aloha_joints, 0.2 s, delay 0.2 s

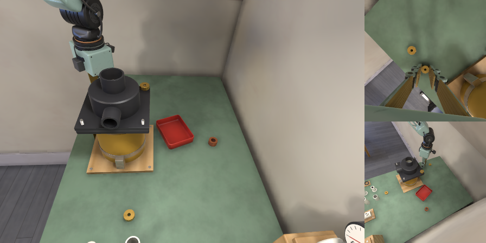R joints 24 62 73 0 44 25, 906 -384 32, 0 0 -100, -75 -66 0, 26. Torso joints 166. Camera 250 -584 581, 70 -14 -70, -10 -99 9
[0.413, 1.088, 1.282, 0.000, 0.772, 0.433, 0.15, 0.166]

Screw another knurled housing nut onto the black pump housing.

[0.413, 1.081, 1.284, 0.000, 0.777, 0.412, 0.00, 0.166]
